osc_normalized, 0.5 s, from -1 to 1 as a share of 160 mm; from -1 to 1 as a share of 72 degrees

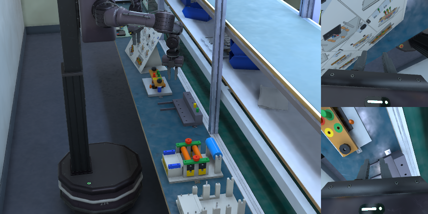R 422 -148 128, 0 0 -100, 92 -39 0, 24. L 300 345 158, 0 0 -100, -64 -76 0, 37. Base. Camera -104 -2467 1238, 17 86 -48, 98 -20 0

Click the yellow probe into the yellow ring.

[0.195, -0.694, -0.021, 0.002, -0.001, -0.380, 0.56, 0.000, -0.002, 0.001, 0.000, 0.000, 0.000, 0.32, 0.000, 0.000, 0.000]
